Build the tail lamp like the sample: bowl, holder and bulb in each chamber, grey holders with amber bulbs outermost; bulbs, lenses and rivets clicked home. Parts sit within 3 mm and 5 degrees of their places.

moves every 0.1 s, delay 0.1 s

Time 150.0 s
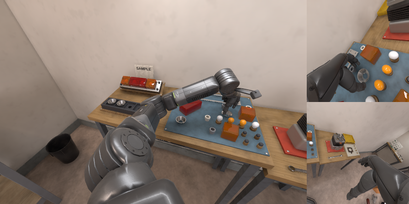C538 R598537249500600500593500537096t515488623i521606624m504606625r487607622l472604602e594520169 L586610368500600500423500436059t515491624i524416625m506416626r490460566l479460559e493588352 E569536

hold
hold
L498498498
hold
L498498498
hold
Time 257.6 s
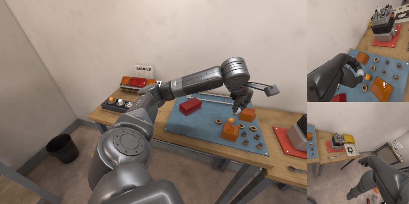C538 R598537249500600500593500537096t515488623i521606624m504606625r487607622l472604602e594520169 L577594352501600500418501443016t514468624i524436626m506438625r490458558l478459552e485574357 E569536

L442495516500495501500l500499499
L442495516500495501500
L442496516500495500500i499505498r499499499
L442496517500495500500e428439480
L442496516500496500500e436438470
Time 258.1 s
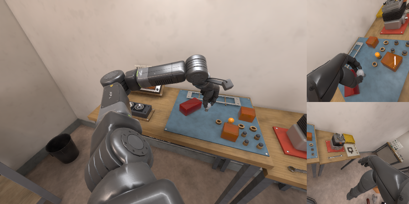C538 R599538249500600500593500537096t515488623i521606624m504606625r487607622l472604602e594520169 L549592361500600500423501437016t515468624i524437625m506439625r490457556l478458551e451553354 E569536

L442496517500495500500e442444462
L442497517500495501500
L443498517500495501500
L443497517500495500500
L442498517500495500500
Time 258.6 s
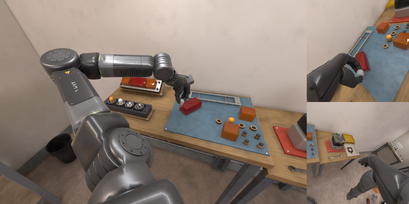C538 R598537249500600500593500537096t515488623i521606624m504606625r487607622l472604602e594520169 L517591370501600500429501430016t515468624i524437625m506439625r490457556l478458551e426530333 E569536

L443499517500495500500
L443500518500495500500
L443500518500495501500
L443500517500495501500
L444501517500495501500
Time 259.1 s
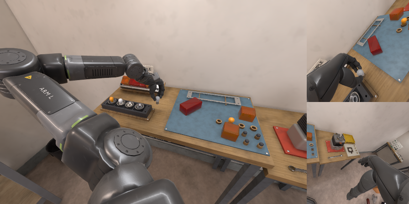C538 R598537249500600500593500537096t515488623i521606624m504606625r487607622l472604602e594520169 L488591379501600500435500424016t515468624i524437625m506439625r490457556l478458551e413526314 E569536

L443502517500496500500
L443502517500496500500
L444503517500495501500
L450506515500496501500
L461509511500497501500
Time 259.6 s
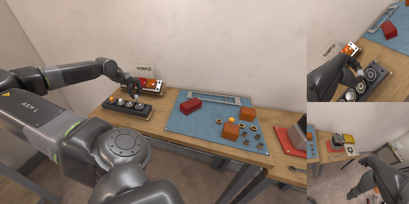C538 R598537249500600500593500537096t515488623i521606624m504606625r487607622l472604602e595520169 L463593387501600500440500420016t515468624i524437625m506439625r490457556l478458551e406534303 E569536

L475511507
L489511504
L498508501
hold
L502500499
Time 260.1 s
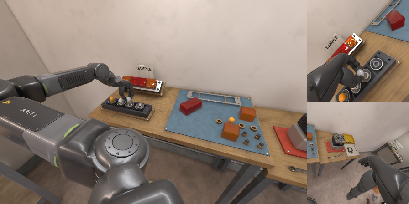C538 R598537249500600500593500537096t515488623i521606624m504606625r487607622l472604602e595520169 L456598389500600500441500419016t515468624i524437625m506439625r490457556l478458551e405537302 E569536

hold
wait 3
L503499500
hold
L503499500
hold
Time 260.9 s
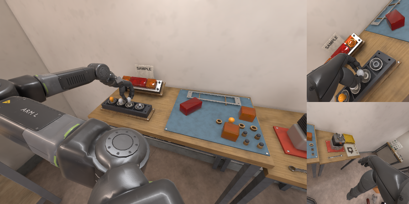C538 R598537249500600500593500537096t515488623i521606624m504606625r487607622l472604602e595520169 L457598389500600500442500419016t515468624i524437625m506439625r490457556l478458551e405537303 E569536

hold
hold
Lt502492498
hold
hold
hold
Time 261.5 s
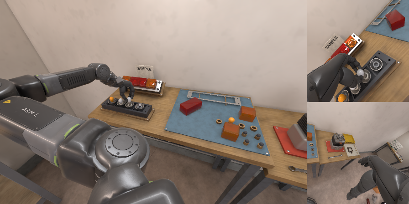C538 R598537249500600500593500537096t515488623i521606624m504606625r487607622l472604602e595520169 L457598389500600500441500419016t515469624i524437625m506439625r490457556l478458551e405537303 E569536

hold
L500499499502500497500
L497500497504500494500e489536488
L497502497504500494500e488544487
L499504498
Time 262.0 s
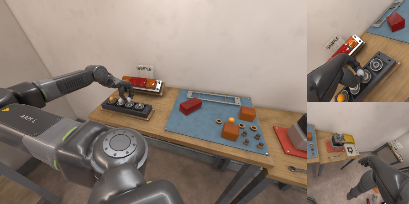C538 R598537249500600500593500537096t515488623i521606624m504606625r487607622l472604602e595520169 L456599388506600504442507419016t515469624i524437625m506439625r490457556l478458551e402547299 E569536

L501504499
L502504499
L502505499500500500500
L501505500
L501505500
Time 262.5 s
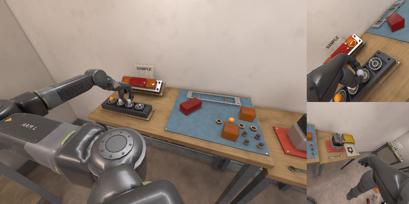C538 R599537249500600500593500537096t515488623i521606624m504606625r487607622l472604602e595520169 L456602388507600504442508419016t515469624i524437625m506439625r490457556l478458551e401550299 E569536

L501505500t501494499i499504499
Lt500498500i500501500m500501500
Lt500501500i500499500m500499500
Li500499500m500498500
Lt500502500i500498500m500498500
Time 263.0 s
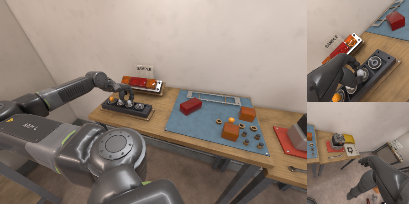C538 R599537249500600500593500537096t515488623i521606624m504606625r487607622l472604602e595520169 L456603388507600504442508419018t515470624i524435625m506438625r490457556l478458551e401550299 E569536

Li500498500m500498500
hold
Lt500501500i500500499m500497500r500501502l501502502
Lt500501500i500501500r501503504l500501503
Lr500502506l501502505
Lt500501500i500500501l500500504
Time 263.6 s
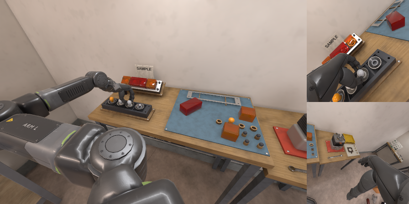C538 R599537249500600500593500537096t515488623i521606624m504606625r487607622l472604602e595520169 L456603388507600504442508419023t515472624i524434625m506434625r490460560l478460554e401550299 E569536

Ll500501502
Lr500500502l500500502
Lr500500502
L503494499r500500502
L505485498r500500502l500500501
L517480495500501500500t500505500i500495500m500495500
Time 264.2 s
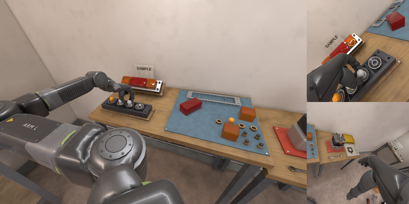C538 R599537249500600500593500537096t515488623i521606624m504606625r487607622l472604602e595520169 L456602388507600504442508419023t515472624i524434626m506434625r490460565l478460558e402549299 E569536

L535483490500503501500
L550490486500506501500l501500501
L556495484500508501500e508491521
L556497484500509501500
L556498483500510501500l500501500
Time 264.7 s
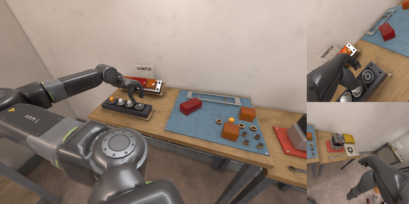C538 R599537249500600500593500537096t515488623i521606624m504606625r487607622l472604602e595520169 L476597383506600504435507424033t515477624i524429626m506429625r490460566l479460559e405544308 E569536

L555498483500510501500
L556498484500509501500
L557499484500509501500e521501536
L557500483499509501500
L556500483499510500500
